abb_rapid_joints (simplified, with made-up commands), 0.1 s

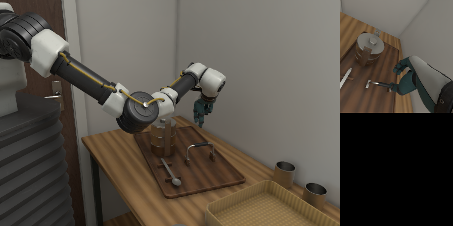R joints 24 47 79 67 -77 -39, 500 -480 993, 0 0 -100, 85 52 0, 32, tips 15 24 124, 24 70 126, 6 70 126, -10 40 66, -21 39 59. Torso joints 454. Base. Camera -469 -818 1434, 84 41 -37, 45 -89 2
MoveAbsJ [23.6,46.9,79.2,67.2,-76.9,-39.0], v10, fine, tool0;
g_MoveTo 31.8;
Set_thumb [15.1,23.5,124.2];
Set_index [23.7,70.3,125.6];
Set_middle [6.1,70.4,125.6];
Set_ring [-9.6,40.2,65.9];
Set_little [-20.9,39.4,59.2];
Set_torso [454.2];
Set_base [0.0,0.0,0.0];

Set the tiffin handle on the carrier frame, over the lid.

MoveAbsJ [30.2,42.8,64.1,67.7,-80.2,-58.9], v800, fine, tool0;
g_MoveTo 31.6;
Set_thumb [15.2,23.2,124.5];
Set_index [23.6,70.2,125.8];
Set_middle [6.1,69.6,124.8];
Set_ring [-9.7,40.2,65.2];
Set_little [-21.4,39.1,58.9];
Set_base [-0.1,-0.1,0.0];
